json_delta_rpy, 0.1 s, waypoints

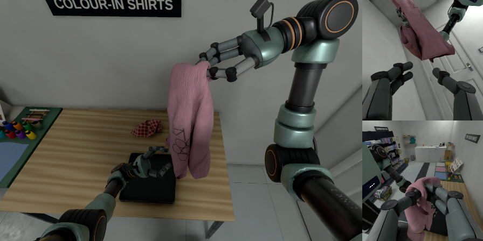R 441 -50 1505, -19 92 -34, 98 20 0, 0, tips 0 -8 143, 12 9 145, -12 9 145. L 450 59 1123, 1 -83 55, -87 -27 -40, 39, tips 0 29 146, 12 -27 147, -12 -27 147. Base. Head 0 49. Camera 133 0 1703, 66 0 -75, 0 -100 0

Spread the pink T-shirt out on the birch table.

{"right": {"position": {"x": -0.3, "y": 0.7, "z": 0.4}, "thumb": {"thumb_x": 0.0, "thumb_y": 21.1, "thumb_z": -12.2}, "index": {"index_x": 0.0, "index_y": -15.8, "index_z": -7.4}, "middle": {"middle_x": 0.0, "middle_y": -16.9, "middle_z": -8.4}}, "left": {"position": {"x": 4.0, "y": -4.0, "z": 8.0}, "rotation": {"roll": -0.6, "pitch": 8.9, "yaw": -6.6}, "thumb": {"thumb_x": 0.0, "thumb_y": -0.1, "thumb_z": 0.0}, "index": {"index_x": 0.0, "index_y": -0.2, "index_z": 0.0}, "middle": {"middle_x": 0.0, "middle_y": -0.2, "middle_z": 0.0}}, "base": {"forward": 0.1, "left": -0.1, "turn_left": 0.0}, "head": {"pan": 0.0, "tilt": 0.7}}
